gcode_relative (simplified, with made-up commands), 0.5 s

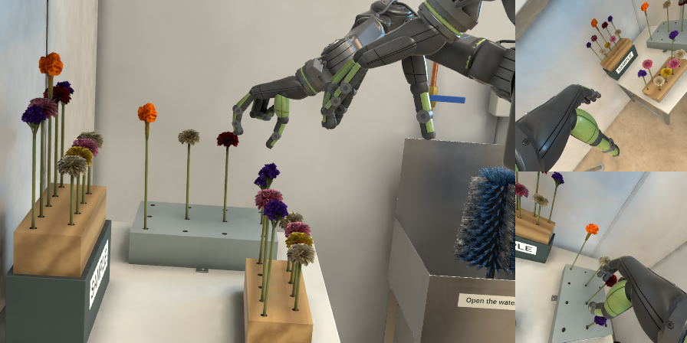R 553 -275 268, 27 -2 -96, 82 -52 24, 53, tips 15 13 125, 24 81 125, 6 81 126, -10 40 65, -22 39 60. L 532 336 426, 0 0 -100, -87 50 0, 96, tips 15 12 123, 21 -106 124, 4 -106 125, -13 -107 122, -28 -104 102. Base. Camera 906 1318 631, -22 -94 -26, -98 20 8

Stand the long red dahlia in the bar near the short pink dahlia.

T1 G91 G1 X22.0 Y-53.5 Z19.9 A-4.3 B1.6 C7.8 S52.7
T2 G91 G1 X0.0 Y-0.4 Z0.1
